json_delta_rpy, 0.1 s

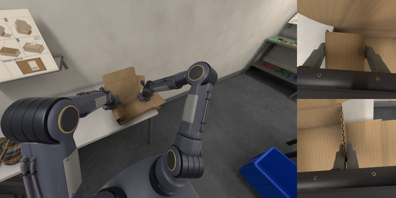R 564 -251 30, 41 3 -91, 7 -100 0, 2. L 563 -29 81, 43 -16 -89, 2 -98 19, 78. Base. Camera 43 -36 664, 60 -30 -74, -45 -90 0

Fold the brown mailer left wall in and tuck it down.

{"right": {"grip": 0.03}, "left": {"position": {"x": -1.1, "y": 0.4, "z": -3.6}, "rotation": {"roll": 1.5, "pitch": -0.5, "yaw": 0.5}, "grip": 0.68}}
